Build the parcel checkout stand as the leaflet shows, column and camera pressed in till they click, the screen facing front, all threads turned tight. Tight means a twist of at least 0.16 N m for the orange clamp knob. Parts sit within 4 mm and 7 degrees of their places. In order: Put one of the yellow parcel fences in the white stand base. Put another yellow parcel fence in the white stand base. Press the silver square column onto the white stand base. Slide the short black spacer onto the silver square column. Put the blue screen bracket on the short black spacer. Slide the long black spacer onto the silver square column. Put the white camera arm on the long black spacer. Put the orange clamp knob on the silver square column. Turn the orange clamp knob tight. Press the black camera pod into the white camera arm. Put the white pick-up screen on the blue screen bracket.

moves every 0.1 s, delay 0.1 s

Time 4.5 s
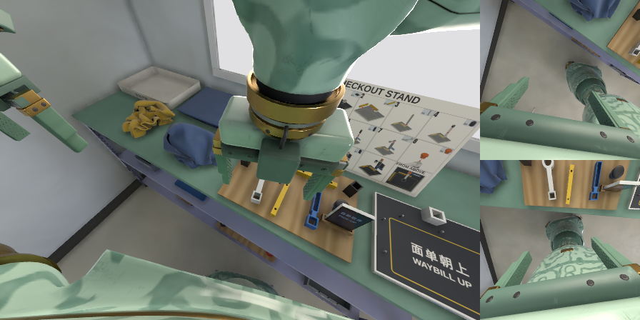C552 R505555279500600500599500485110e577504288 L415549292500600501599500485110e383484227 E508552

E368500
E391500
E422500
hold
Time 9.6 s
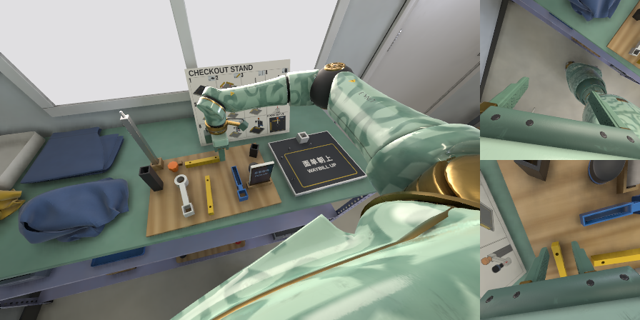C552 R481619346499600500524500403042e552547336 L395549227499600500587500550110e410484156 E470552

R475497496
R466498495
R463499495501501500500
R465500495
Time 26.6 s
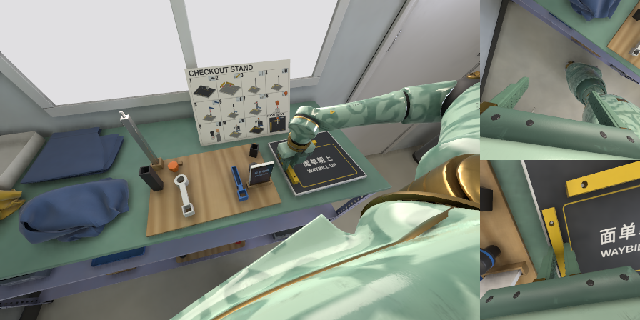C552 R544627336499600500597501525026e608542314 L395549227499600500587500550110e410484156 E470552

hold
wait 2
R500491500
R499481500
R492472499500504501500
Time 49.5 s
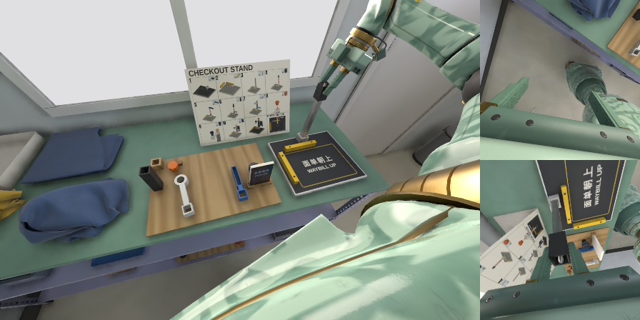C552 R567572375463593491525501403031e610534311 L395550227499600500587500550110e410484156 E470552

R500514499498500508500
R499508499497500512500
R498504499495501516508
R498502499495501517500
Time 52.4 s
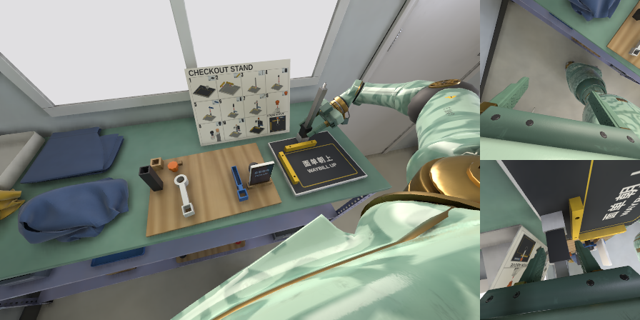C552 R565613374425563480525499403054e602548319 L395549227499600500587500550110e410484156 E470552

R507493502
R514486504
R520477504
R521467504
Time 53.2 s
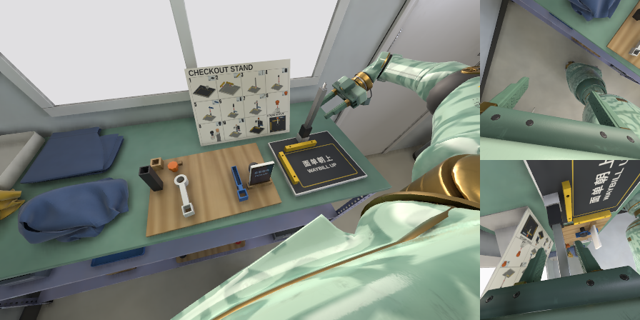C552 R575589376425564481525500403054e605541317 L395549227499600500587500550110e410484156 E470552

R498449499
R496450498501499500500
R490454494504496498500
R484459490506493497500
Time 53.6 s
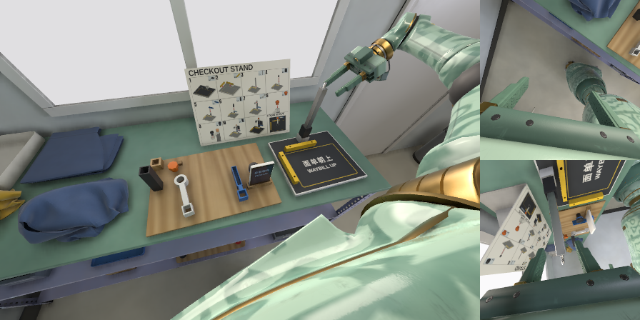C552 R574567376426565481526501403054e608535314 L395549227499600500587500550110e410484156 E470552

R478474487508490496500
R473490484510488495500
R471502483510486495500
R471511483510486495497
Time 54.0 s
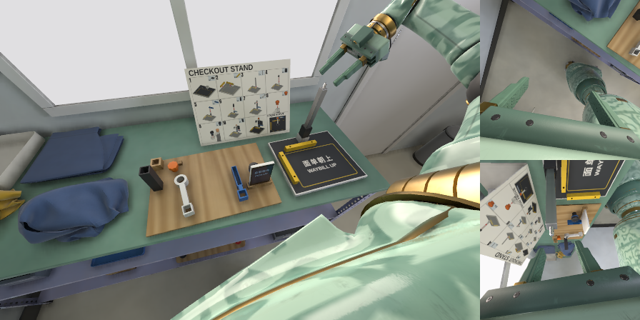C552 R562558369437574479544513411054e611533310 L395549227499600500587500550110e410484156 E470552

R471517483510486495500
R471520483509486495500
R471522483508486495500e500499501
R471523483508485495500e497498505
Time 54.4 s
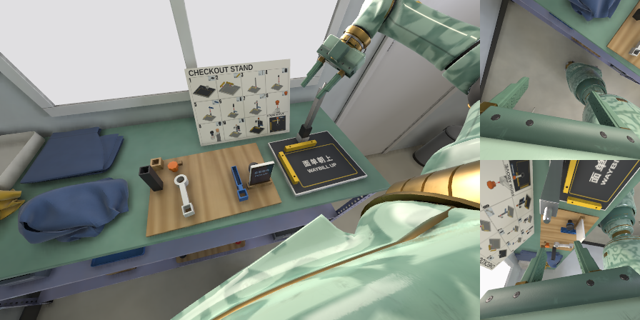C552 R551566362447582478561520423051e612534310 L395549227499600500587500550110e410484156 E470552

R471523483508484495500e495498506
R471523483507484494500e492498509
R471523483507485495500
R472522483506485495500
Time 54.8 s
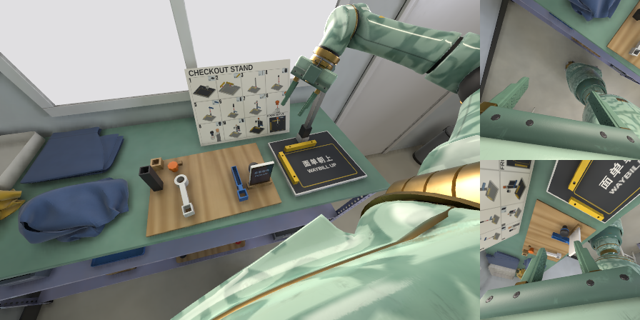C552 R538576355460589477579521443051e609533313 L395549227499600500587500550110e410484156 E470552

R472522483506484495500
R471522483505483495497
R472522483504483495500
R472522483504484495500
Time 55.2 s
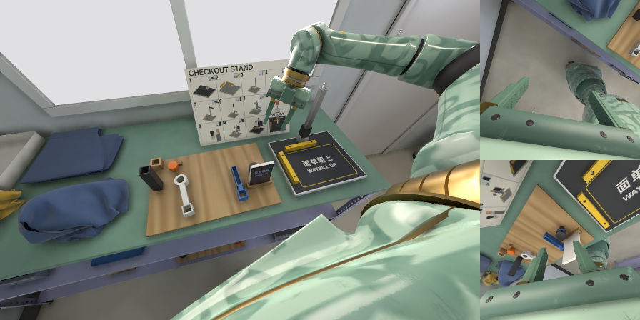C552 R525586347473593476593518467048e602532319 L395549227499600500587500550110e410484156 E470552

R472522483504484495500
R472521483503483495500
R472521483502483495500e463498518
R471522483501483495500
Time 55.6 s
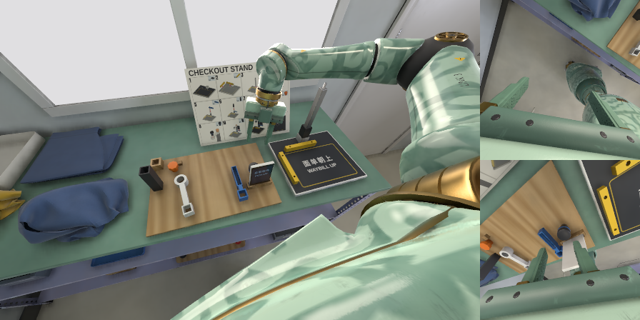C552 R510598339490596476599510496048e584532330 L395549227499600500587500550110e410484156 E470552

R471521484501483495500
R472522484501483495500
R476524485500486496500
R481526488500489497500
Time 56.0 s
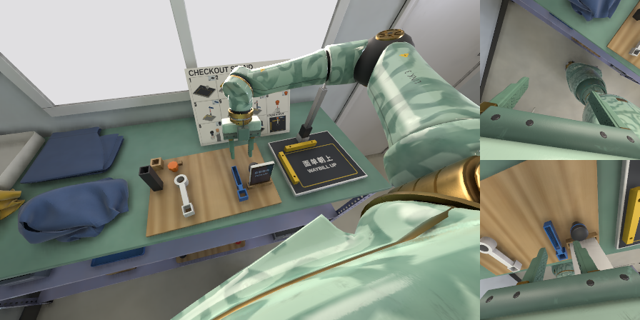C552 R499607333502597475598503519048e570533335 L395549227499600500587500550110e410484156 E470552

R490524494500493499500
R497519498
R500510499
hold
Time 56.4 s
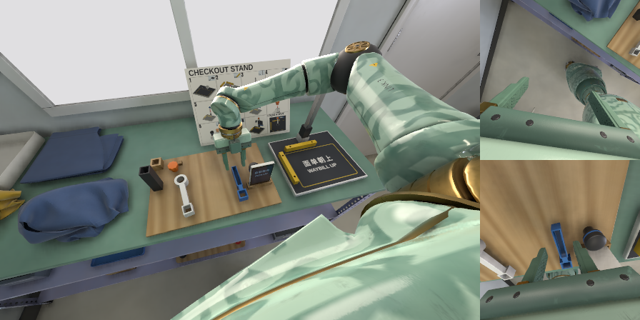C552 R495616330506597475596501527048e560538337 L395549227499600500587500550110e410484156 E470552

hold
hold
R500506500
R500512501
R500517500
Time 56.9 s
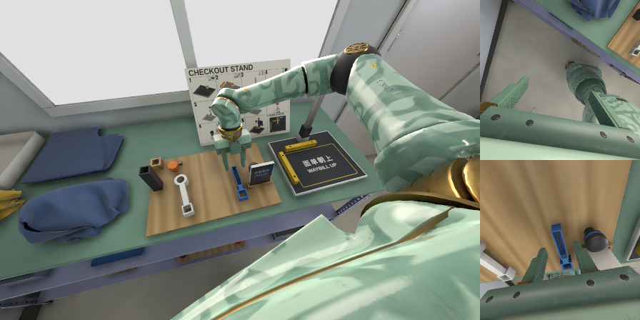C552 R495618330506597475596501526048e560539337 L395549227499600500587500550110e410484156 E470552

R500518500
R501517500
R500513500
R500508500
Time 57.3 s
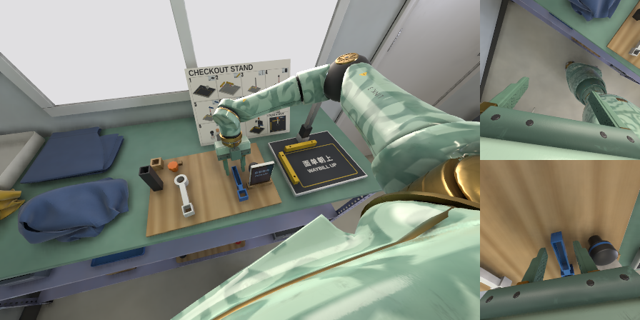C552 R495625330506597475596501527048e558544337 L395549227499600500587500550110e410484156 E470552

hold
hold
R500500499500500500460
R500500499500500500460
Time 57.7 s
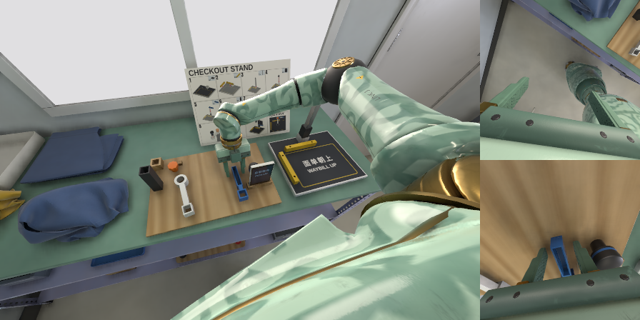C552 R495628331506597475596501526048e558545337 L395549227499600500587500550110e410484156 E470552

R500499500500500500473
hold
hold
hold
R501491499
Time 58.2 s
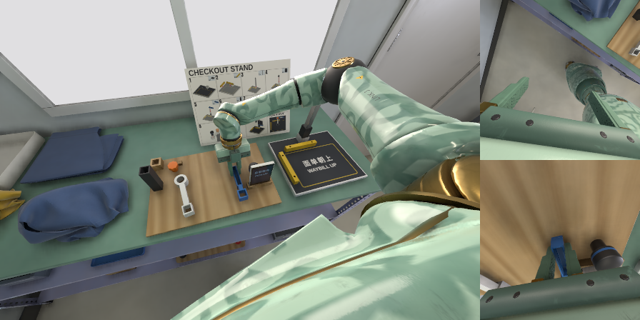C552 R495628331506597475596501526018e558545337 L395549227499600500587500550110e410484156 E470552

R501480499
R500468500
R500459500
R501454500
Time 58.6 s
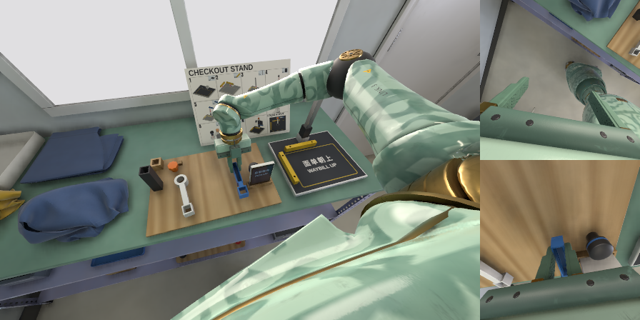C552 R495619330505597475596501526018e560540337 L395549227499600500587500550110e410484156 E470552

R503451501500501499500
R507449502500503499500
R511450504500505499500
R516454508501508499500
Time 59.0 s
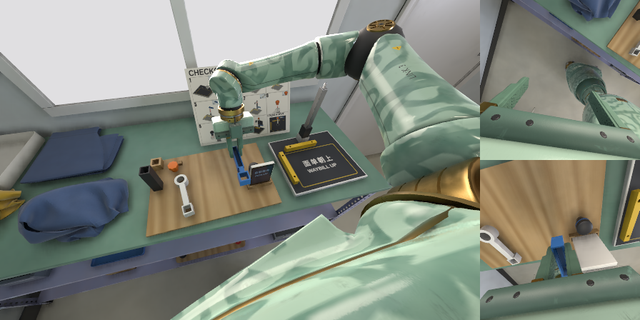C552 R497598331506597476597500524018e564529336 L395549227499600500587500550110e410484156 E470552

R522456511501510499500
R528461514501512500500
R532466517502515499500
R535472518502517499500
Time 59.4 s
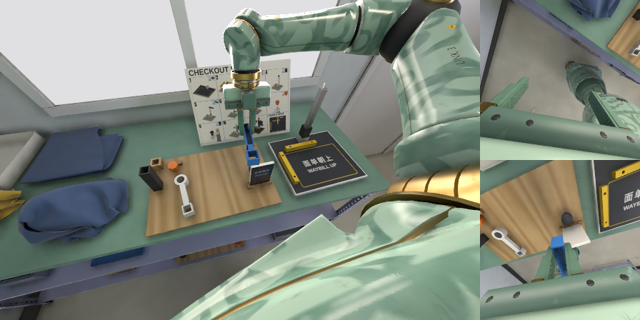C552 R506579336502597478600500510018e576520331 L395549227500600500587500550110e410484156 E470552

R536476519502517499500
R537481520502518499500
R538483520502518499500
R538484520501518500500
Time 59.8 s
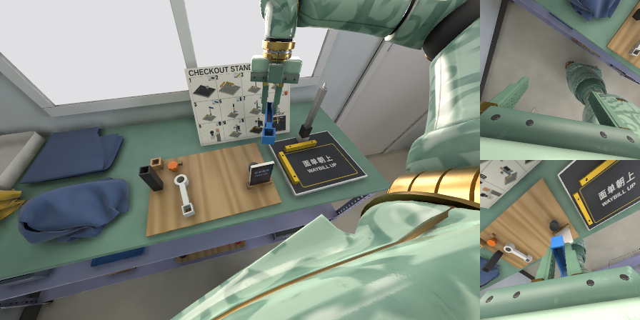C552 R522568344497598481599500483018e590519325 L395549227500600500587500550110e410484156 E470552

R537485520501518500500
R537485519501518499500e519499486
R538485520501518499500
R538485520500518500500
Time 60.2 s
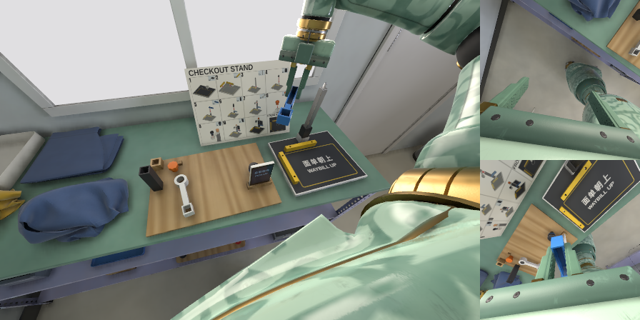C552 R538561352492598484590501457018e600520318 L395549227499600500587500550110e410484156 E470552

R538485520500518500500
R537485520500518500500
R537485520500518501500
R538485520500518501500
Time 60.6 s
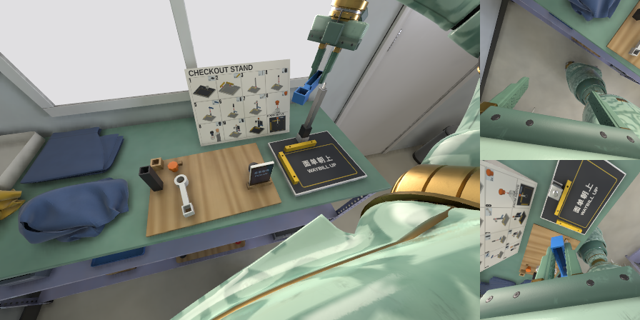C552 R555554361486598487575502434018e606521314 L395549227499600500587500550110e410484156 E470552

R538485520499518500500
R538484520499518500500
R538485520499518501500
R538490520499518501500
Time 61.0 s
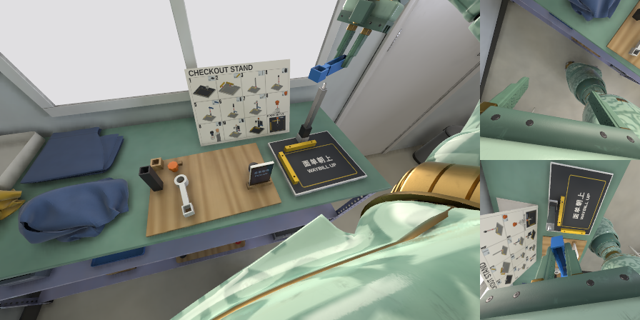C552 R571547370481598490555503416018e607520312 L395549227499600500587500550110e410484156 E470552

R537497519499518500500
R532509516499515500500
R525522513499512501500
R517531509499508500500
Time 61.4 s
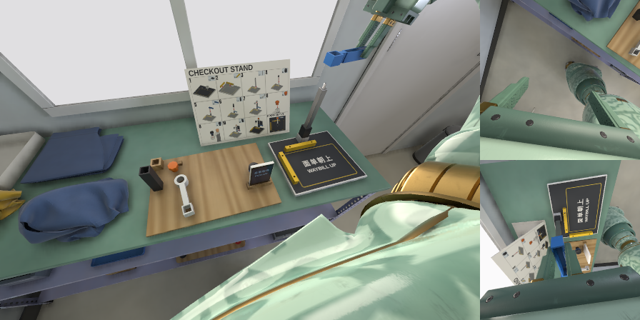C552 R586546378476597494532502405018e605518313 L395549227499600500587500550110e410484156 E470552

R509534504500504500500
R503528501
R501519500
R501510499
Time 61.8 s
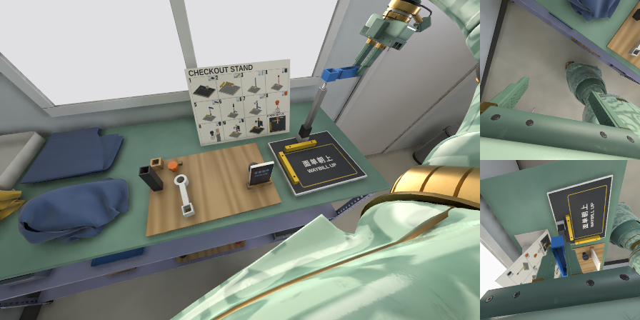C552 R591559380475597495525501403018e607525313 L395549227499600500587500550110e410484156 E470552

hold
hold
R500499500
R500500500
R499502500
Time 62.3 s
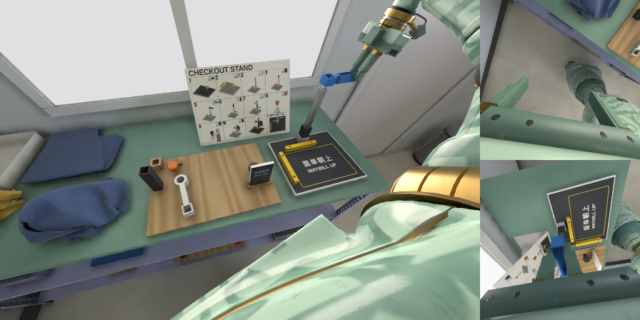C552 R591562381475597495524501403018e608526313 L395549227499600500587500550110e410484156 E470552

R498504500
R499505499
R500505499
R500505500
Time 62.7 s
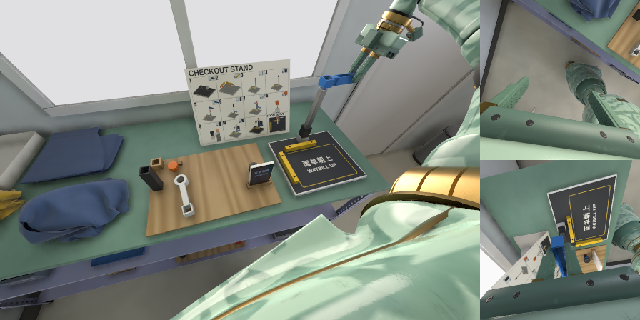C552 R591564381475597495525501403018e608527312 L395549227499600500587500550110e410484156 E470552

R500505500
R500505499
R500505499
hold
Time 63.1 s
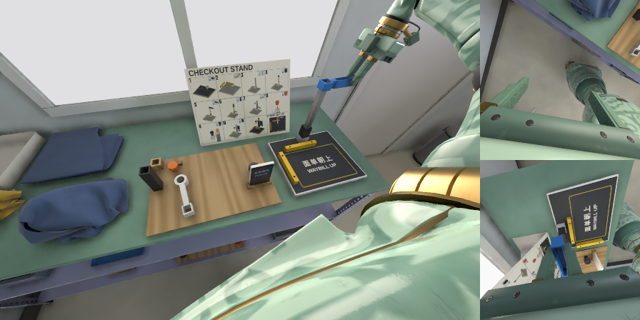C552 R591566381475597495524501403018e609528312 L395549227499600500587500550110e410484156 E470552

hold
hold
R500508500
R500517500
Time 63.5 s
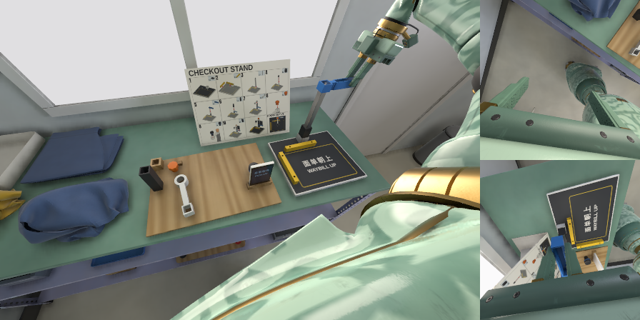C552 R590567381475597495524501403018e609528312 L395549227499600500587500550110e410484156 E470552

R501525500500499500500
R501530499
R501533499
R501533500
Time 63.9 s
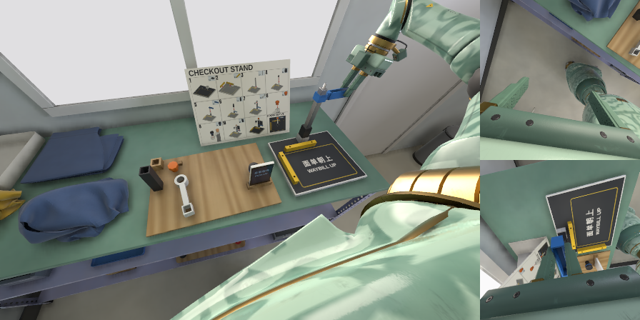C552 R590578381475597494525501403018e610531311 L395549227499600500587500550110e410484156 E470552

R501534500
R501533499
R501532499
R501529500
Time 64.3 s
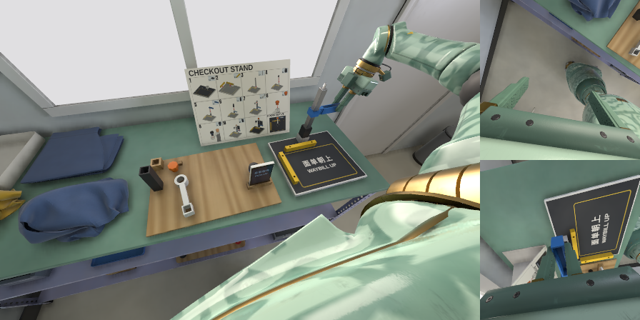C552 R590593381474597494525501403018e610535312 L395549227499600500587500550110e410484156 E470552

R501521500
R501514499
R501510499
R500507500
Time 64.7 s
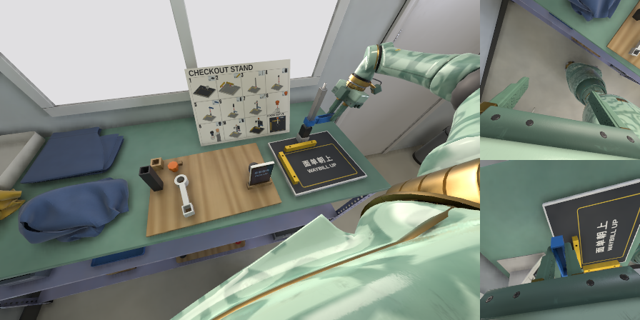C552 R590604381474596494525501403018e609537312 L395549227499600500587500550110e410484156 E470552

R500504500
hold
hold
R501499499500500500526
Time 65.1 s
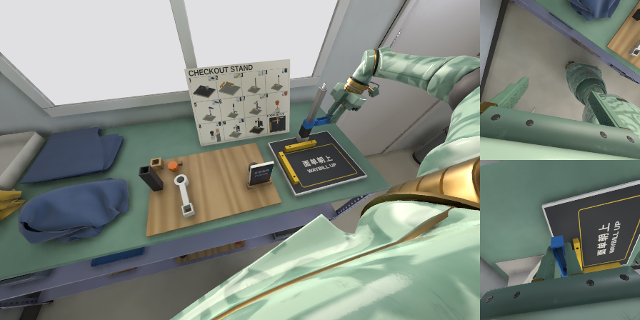C552 R590606381474596494525501403018e609537313 L395549227499600500587500550110e410484156 E470552

hold
hold
hold
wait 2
R500490500
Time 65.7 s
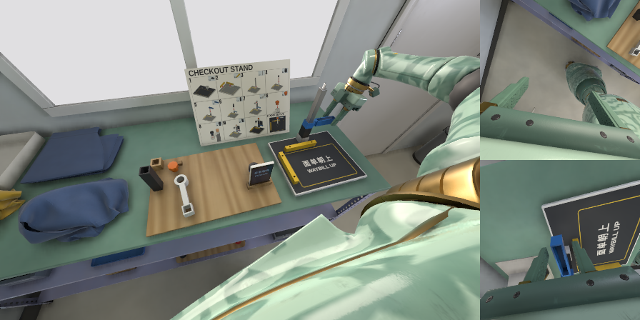C552 R590606381474596494525501403044e609537313 L395549227499600500587500550110e410484156 E470552

R500479500
R500467499
R500458499
R500452499e501487498 Le500500500
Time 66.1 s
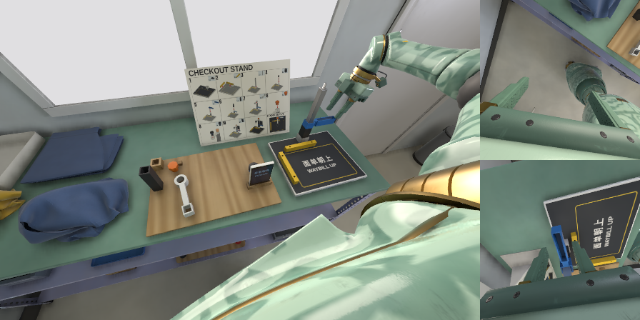C552 R590594381474596495525501403044e610536311 L395549227499600500587500550110e410484156 E470552

R500448499
R498446499
R494448497500498499500
R484452494501496499500
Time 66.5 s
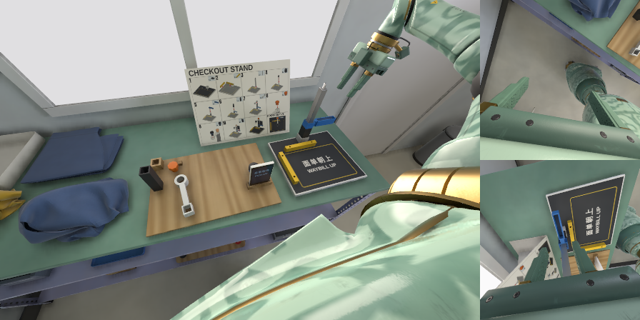C552 R590571380475597495525502403044e610531311 L395549227499600500587500550110e410484156 E470552

R474457490501493499500
R464469485502490499500
R456482483503488499503
R453495481502488499500
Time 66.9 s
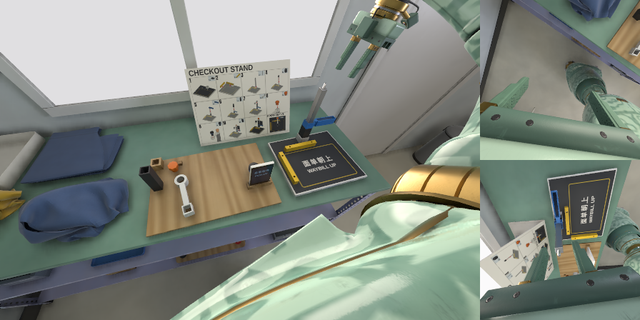C552 R577555375477597496537505407044e609526311 L395549227499600500587500550110e410484156 E470552

R452503481502487499500
R451509481503487499500
R451511481503487499500
R451511481502487500500e490494508
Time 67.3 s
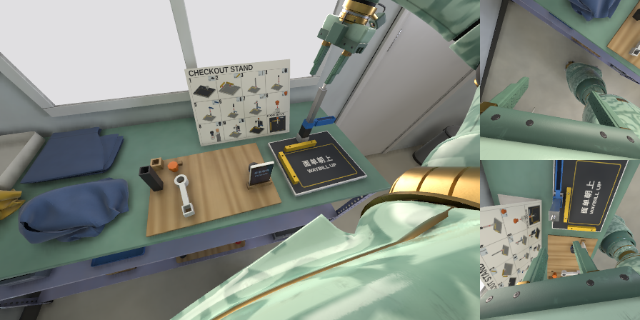C552 R556557367481598496554507416047e608525312 L395549227499600500587500550110e410484156 E470552

R451511481502487500500e487492510
R452512481503487499500e483493513
R452512481503487499503e480492514
R451512481502487500500
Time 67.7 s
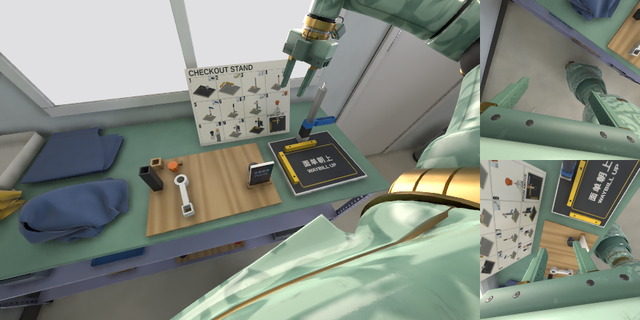C552 R535563359484599497570509429048e602522317 L395549227499600500587500550110e410484156 E470552

R451512481502488500500
R451512481502487499500
R451512481502487499500
R451512481502487499500
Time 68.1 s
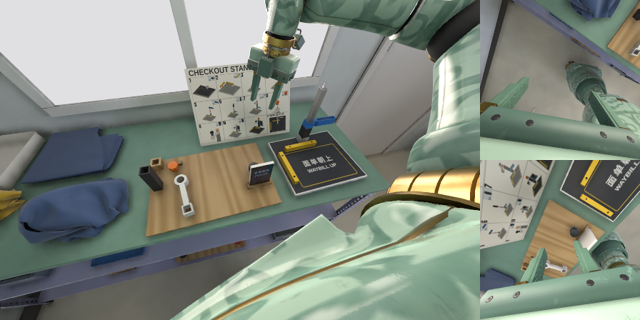C552 R513568351487599497583509445050e590519325 L395549227499600500587500550110e410484156 E470552

R451512480502487499503
R451512481501487500500
R451512481501487499500
R451512481502487499500
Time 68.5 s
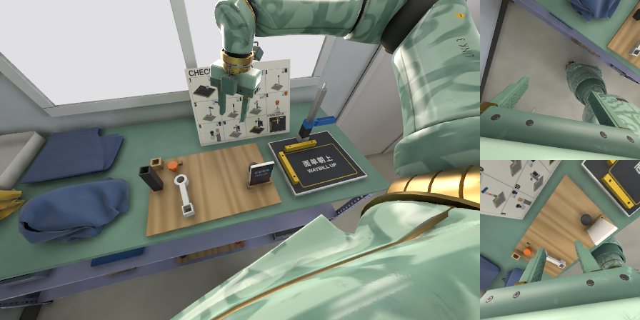C552 R492573343490600498592508462053e572517332 L395549227499600500587500550110e410484156 E470552

R451512481502487499500
R451513481501487499500
R451513481501487499500
R451512481501487499500
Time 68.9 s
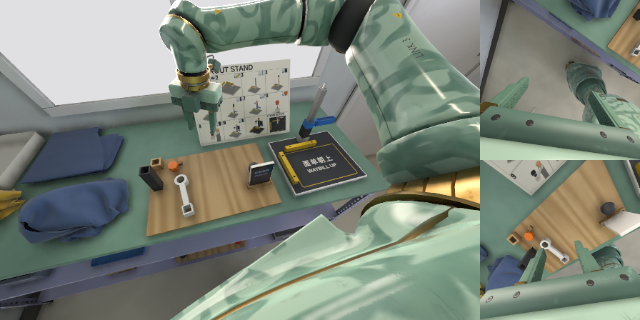C552 R470578335494600498598506482053e549517334 L395549227499600500587500550110e410484156 E470552

R451512481501487499503
R451512480501487500500
R452512480501487499500
R452512481501487499500
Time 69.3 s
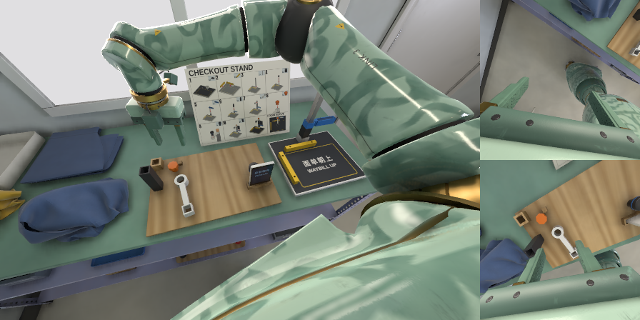C552 R449584326497600498600503501056e526520330 L395549227499600500587500550110e410484156 E470552

R452513481501487499500
R457517484501488499500
R465520487501490500500
R480521492
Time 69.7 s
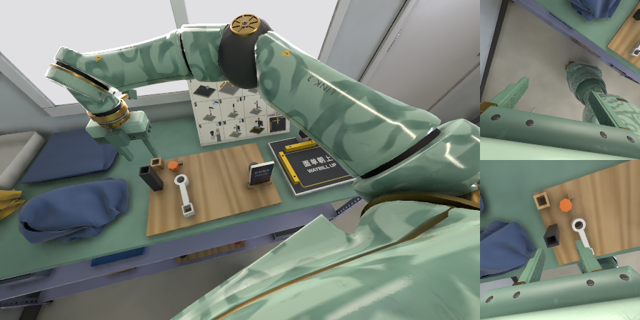C552 R429590319500600499598500520056e504525319 L395549227499600500587500550110e410484156 E470552

R493520497
R499512499
hold
hold
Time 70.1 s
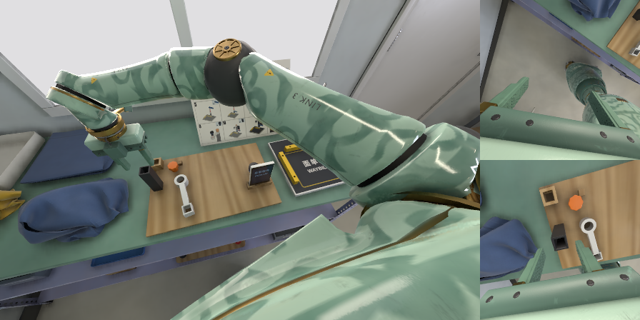C552 R426597318500600499597501522056e498531314 L395549227499600500587500550110e410484156 E470552

hold
R500507500500499500500
R500515501
R500520500
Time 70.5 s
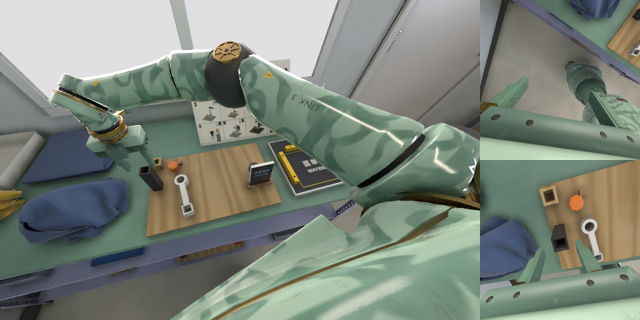C552 R426599318499600499597501523056e498531315 L395549227499600500587500550110e410484156 E470552

R501522500
R501521500
R500517500
R500510499
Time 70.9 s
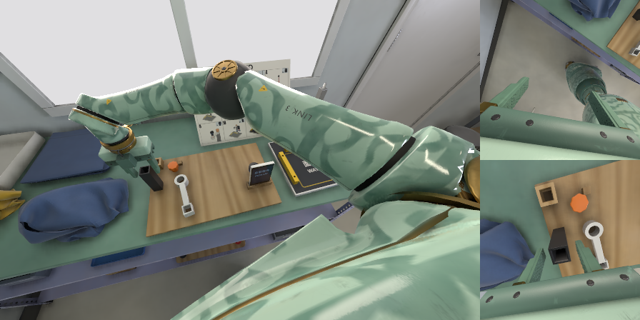C552 R426608318500600499597501523056e497537314 L395549227499600500587500550110e410484156 E470552

hold
hold
hold
R500500500500500500460
R500500500500500500460
